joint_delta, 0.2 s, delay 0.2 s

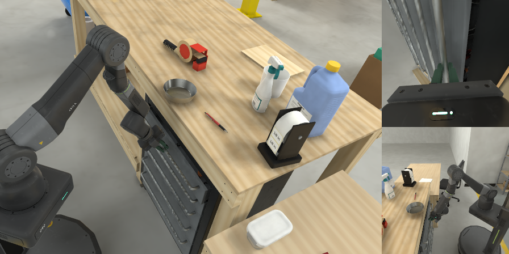R joints -62 63 86 77 -21 28, 411 467 69, 57 33 -75, 54 54 64, 14. Torso joints 467. Camera 617 -470 1097, -8 73 -67, 96 24 15

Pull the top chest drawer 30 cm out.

R426486652325418768486
